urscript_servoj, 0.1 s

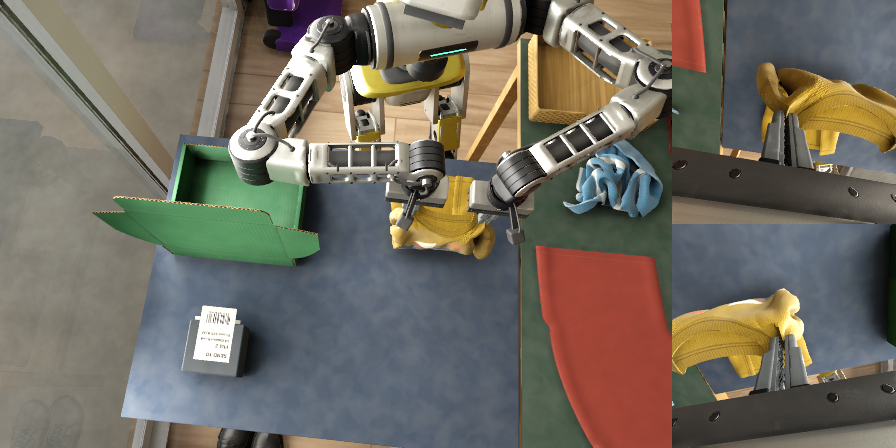R joints 104 41 -89 117 102 -95 96, 375 -131 210, 5 -1 -100, -34 -94 0, 4. L joints 111 17 -100 94 -72 84 -125, 427 15 210, 4 -2 -100, -33 -94 1, 3. Torso joints 379. Base. Camera 682 -345 1220, -29 6 -96, 21 98 0
servoj([1.8198, 0.7144, -1.5512, 2.0407, 1.7737, -1.6505, 1.6762]) # right
rq_move(245) # right
servoj([1.9388, 0.2976, -1.7432, 1.6351, -1.2555, 1.4621, -2.1834]) # left
rq_move(248) # left
set_torso([0.379])
set_base([0.000, 0.000, 0.0000])

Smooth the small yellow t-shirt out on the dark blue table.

servoj([1.8158, 0.6846, -1.5478, 2.0269, 1.7722, -1.6483, 1.6662]) # right
rq_move(241) # right
servoj([1.9438, 0.3339, -1.7466, 1.6705, -1.2578, 1.4618, -2.1588]) # left
rq_move(255) # left
set_base([0.001, 0.000, -0.0180])
